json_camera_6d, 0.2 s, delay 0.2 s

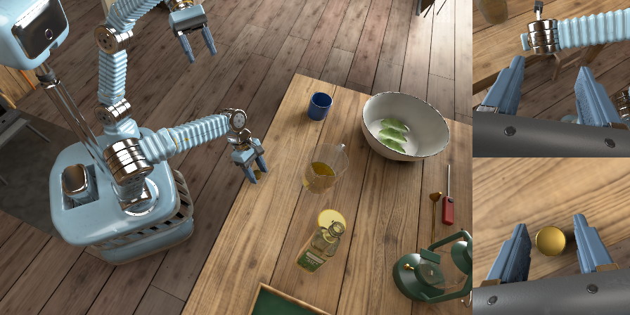R 75 58 981, 40 76 51, -64 63 -44, 48. L -97 -293 816, 39 91 13, -88 41 -23, 56. Camera 869, 3 -55 -84
{"right": {"position": [0.075, 0.058, 0.981], "rotation": [0.656, 0.148, -0.740, -0.640, 0.628, -0.442], "gripper": 0.048}, "left": {"position": [-0.097, -0.293, 0.816], "rotation": [0.263, 0.026, -0.964, -0.883, 0.410, -0.230], "gripper": 0.056}}

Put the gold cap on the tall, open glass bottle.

{"right": {"position": [0.070, 0.045, 0.969], "rotation": [0.658, 0.150, -0.738, -0.640, 0.627, -0.443], "gripper": 0.094}, "left": {"position": [-0.097, -0.293, 0.816], "rotation": [0.263, 0.026, -0.964, -0.883, 0.410, -0.230], "gripper": 0.056}}
